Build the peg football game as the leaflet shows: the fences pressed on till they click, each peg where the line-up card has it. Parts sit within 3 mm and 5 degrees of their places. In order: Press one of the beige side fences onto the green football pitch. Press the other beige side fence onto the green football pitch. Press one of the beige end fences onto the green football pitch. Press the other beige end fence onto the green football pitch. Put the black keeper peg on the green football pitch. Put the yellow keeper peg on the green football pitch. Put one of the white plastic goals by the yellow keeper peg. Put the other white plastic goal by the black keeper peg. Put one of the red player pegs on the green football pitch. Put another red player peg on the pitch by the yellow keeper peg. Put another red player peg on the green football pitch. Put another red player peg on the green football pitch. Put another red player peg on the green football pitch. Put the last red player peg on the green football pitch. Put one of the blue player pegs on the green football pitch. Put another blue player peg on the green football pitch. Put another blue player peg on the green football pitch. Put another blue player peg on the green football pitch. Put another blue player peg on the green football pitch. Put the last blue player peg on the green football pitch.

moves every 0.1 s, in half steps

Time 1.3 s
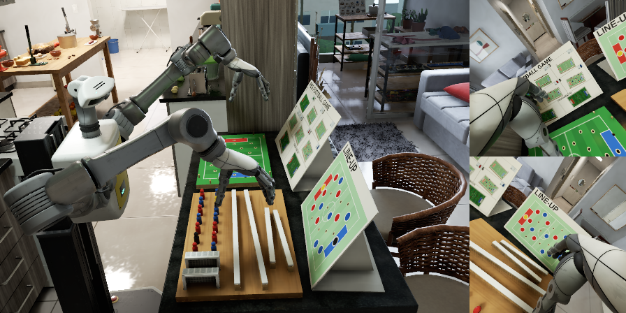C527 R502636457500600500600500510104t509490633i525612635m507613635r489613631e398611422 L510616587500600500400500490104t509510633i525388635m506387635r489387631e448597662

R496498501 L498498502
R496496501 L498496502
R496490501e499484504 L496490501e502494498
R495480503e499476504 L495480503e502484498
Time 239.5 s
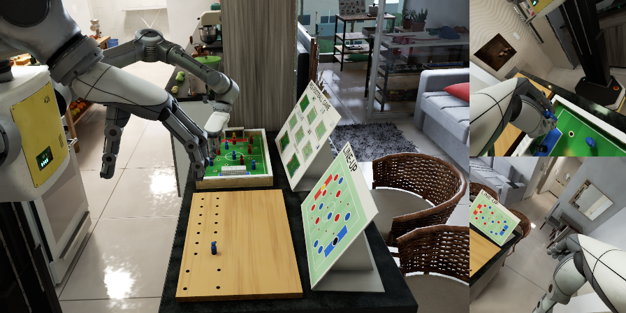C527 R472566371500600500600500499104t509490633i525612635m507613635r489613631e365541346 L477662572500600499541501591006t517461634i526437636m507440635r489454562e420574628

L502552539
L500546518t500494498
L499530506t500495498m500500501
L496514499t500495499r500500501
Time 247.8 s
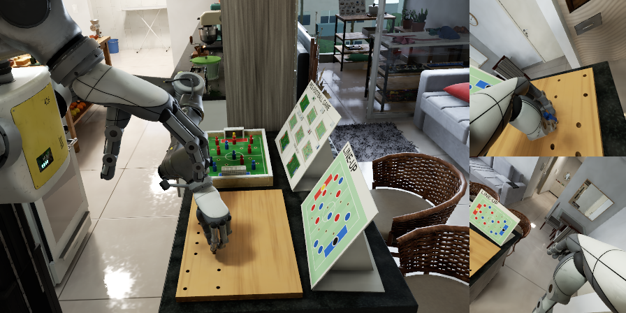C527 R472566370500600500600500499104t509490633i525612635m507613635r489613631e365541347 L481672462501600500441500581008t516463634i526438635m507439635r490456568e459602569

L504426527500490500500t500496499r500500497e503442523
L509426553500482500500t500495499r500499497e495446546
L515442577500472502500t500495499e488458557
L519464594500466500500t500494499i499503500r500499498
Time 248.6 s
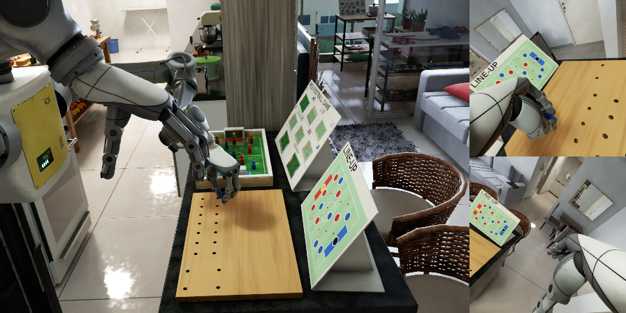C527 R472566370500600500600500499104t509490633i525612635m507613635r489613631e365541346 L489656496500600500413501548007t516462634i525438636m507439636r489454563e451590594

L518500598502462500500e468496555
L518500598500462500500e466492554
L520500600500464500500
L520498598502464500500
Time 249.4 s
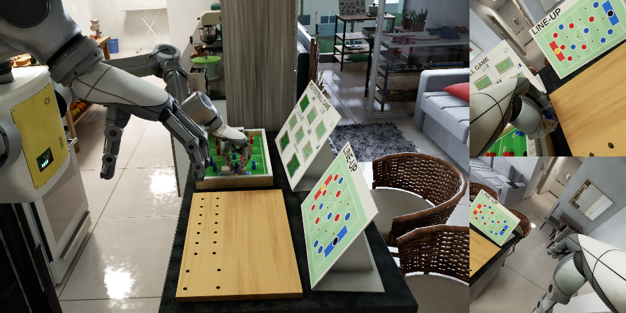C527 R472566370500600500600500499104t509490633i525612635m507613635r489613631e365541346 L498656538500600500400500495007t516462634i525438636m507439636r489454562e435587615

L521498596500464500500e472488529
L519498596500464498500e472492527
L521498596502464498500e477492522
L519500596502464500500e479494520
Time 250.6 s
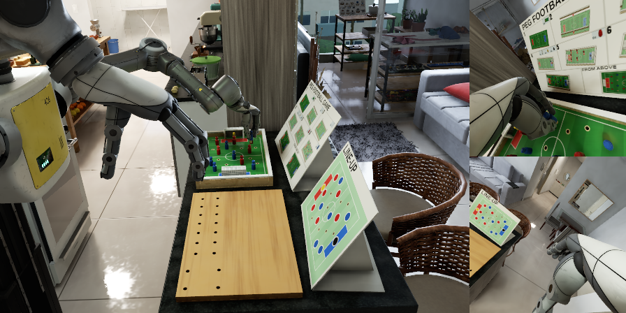C527 R472566371500600500600500499104t509490633i525612635m507613635r489613631e365541347 L512657601499600500437499422007t516462634i525438636m507439636r489454562e421583627

L519514594500464498500e510506492
L518524590500466498500
L514538570502474498500
L510548549502482498500
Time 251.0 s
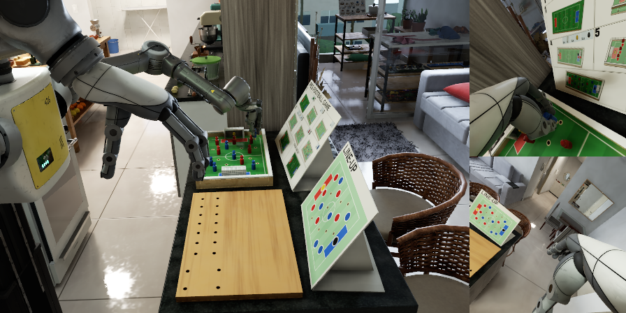C527 R472566371500600500600500499104t509490633i525612635m507613635r489613631e365541347 L516664619500600499456499410007t516462634i525438636m507439636r489454562e423586626

L503548525502490500500
L499540506
L498524500
hold
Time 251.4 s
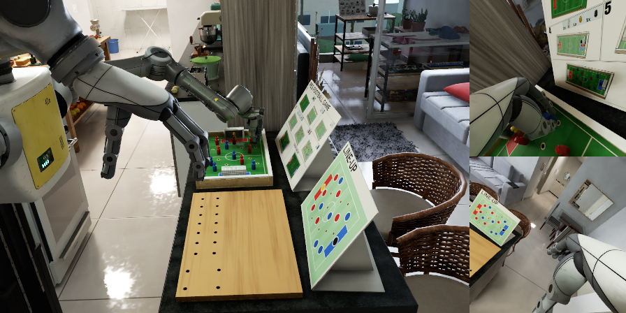C527 R472566371500600500600500499104t509490633i525612635m507613635r489613631e365541347 L517671621499600500459500409007t516462634i525438636m507439636r489454562e425591625

hold
Lt500494499m499504498
Lt500494499
Lt500494499
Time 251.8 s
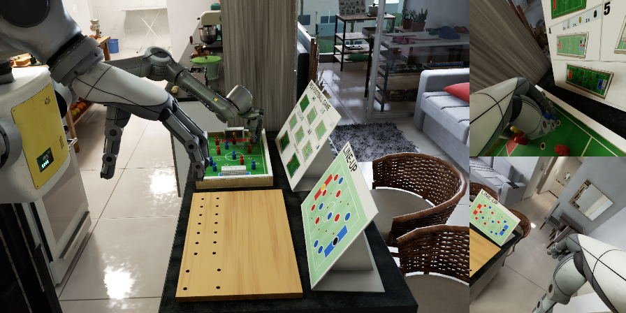C527 R472566371500600500600500499104t509490633i525612635m507613635r489613631e365541347 L517671621500600500459500409007t516462634i525438636m506440635r489454562e425591625

L498500502t500494498
L497504504t500494498
L497508504t500494498
L498514502t500494498
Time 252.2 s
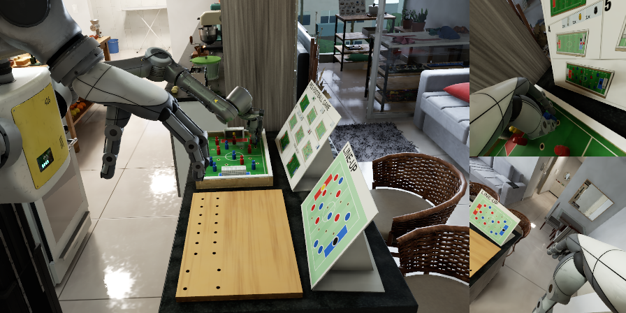C527 R472566371500600500600500499104t509490633i525612635m507613635r489613631e365541347 L517672621499600500459500409007t516462634i525438636m506440635r489454562e425592625

L496518501t500494498
L496520501t499494498
L498514500t499495498
Lt499495499
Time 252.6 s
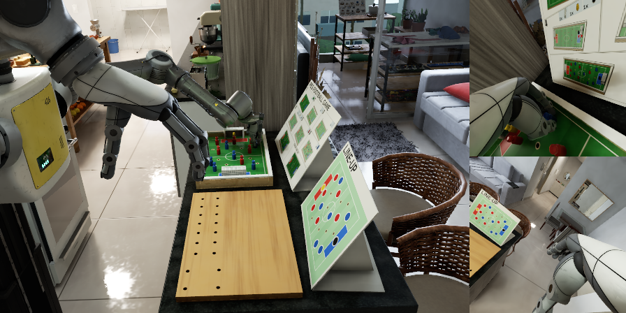C527 R472566371500600500600500499104t509490633i525612635m507613635r489613631e365541347 L517676621500600500459500409007t516463634i525439636m506440635r489454562e425594624

Lt499494499m500502499
Lt499494499
Lt499494498
Lt500497499i500501499m500501499
Lt500501500i500501500m500501500
Li500499500m500499500
Lt500501500
Lt500501500i500498500m500499500
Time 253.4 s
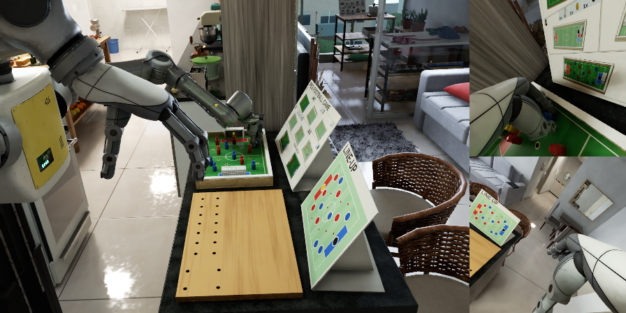C527 R472566371500600500600500499104t509490633i525612635m507613635r489613631e365541347 L517676621499600500459500409010t516464634i526437636m506439635r489454562e425594624

Lt500501500m500498500
Lt499504500i500495500m500494500
Lt499505500i500494500m500492500r500502504
Lt500503500r500501506
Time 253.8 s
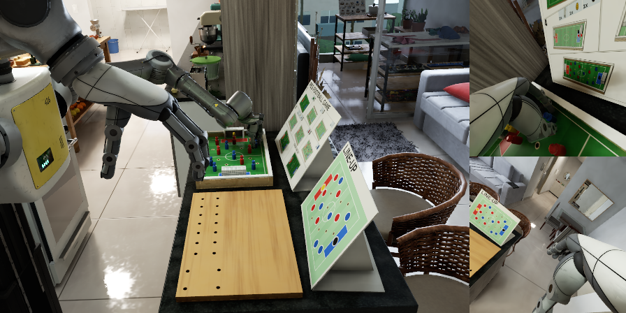C527 R472566371500600500600500499104t509490633i525612635m507613635r489613631e365541347 L517676621500600500459500409021t515469634i526432636m506432635r490455565e425594624

Lr500501506
Lr500501504
Lr500501503
L498482500
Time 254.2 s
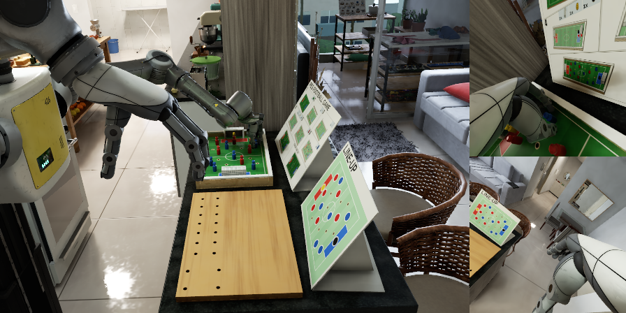C527 R472566371500600500600500499104t509490633i525612635m507613635r489613631e365541347 L517676621499600500459500409022t515469634i526430636m506430635r490456571e425594624

L496452499e502474502
L490426490e494456507
L476412477
L463410462
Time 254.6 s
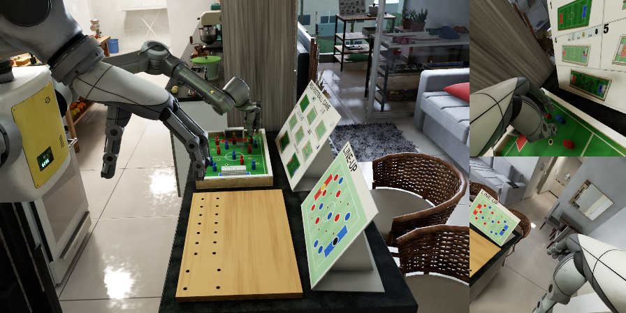C527 R472566371500600500600500499104t509490633i525612635m507613635r489613631e365541346 L513660618500600500459500409022t515469634i526430636m506430635r489456571e422586626

L455416450
L454428445
L458442448
L462456457
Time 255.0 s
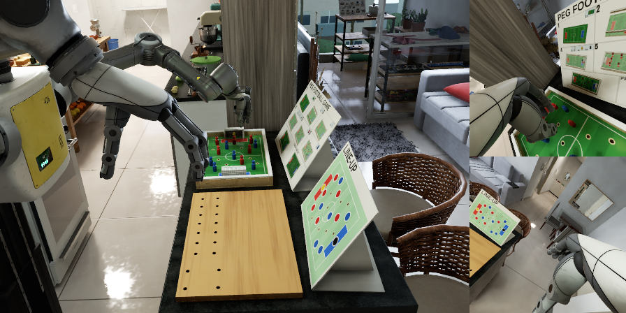C527 R472566370500600500600500499104t509490633i525612635m507613635r489613631e365541346 L504645607501600500459501409022t515469634i526430636m506430635r489456571e418578629

L469464465e496478501
L476474477e498482500
L488488489
hold
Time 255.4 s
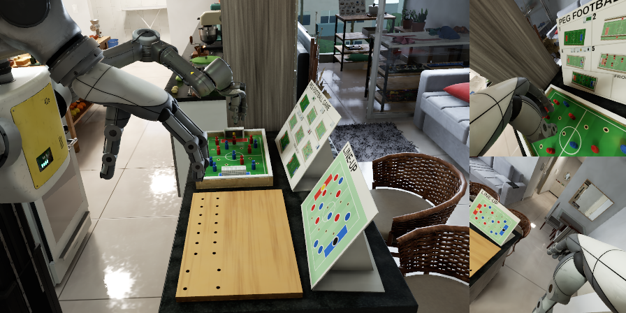C527 R472566370500600500600500499104t509490633i525612635m507613635r489613631e365541347 L501641602500600500459500409022t515469634i526430636m506430635r489456571e417575630

L498500500
hold
hold
hold
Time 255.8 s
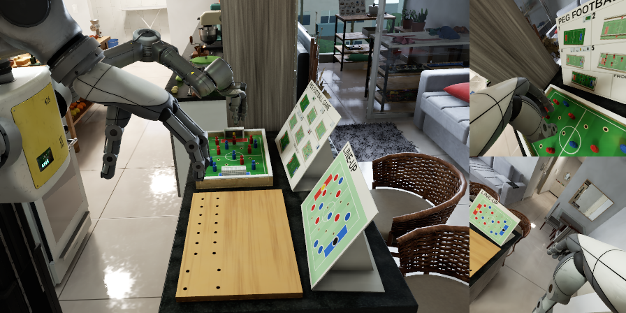C527 R472566371500600500600500499104t509490633i525612635m507613635r489613631e365541347 L501641602500600500459500409022t515469634i526430636m506430635r489456571e417575629

hold
hold
hold
hold
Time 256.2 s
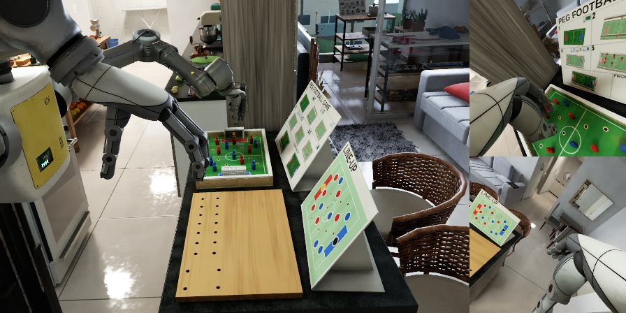C527 R472566371500600500600500499104t509490633i525612635m507613635r489613631e365541346 L501641602500600500459500409022t515469634i526430636m506430635r489456571e417575629

done
